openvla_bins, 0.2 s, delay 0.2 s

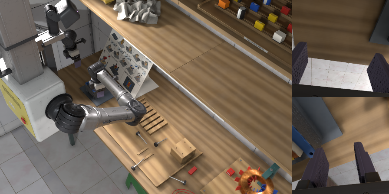R -267 -29 1922, -3 67 74, 38 70 -61, 42. L -441 -222 2051, -3 67 74, 64 58 -50, 94. Base. Camera 1544, 3 -67 -74

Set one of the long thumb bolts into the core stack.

147 145 119 126 147 148 114 128 128 128 128 128 128 255 128 128 128
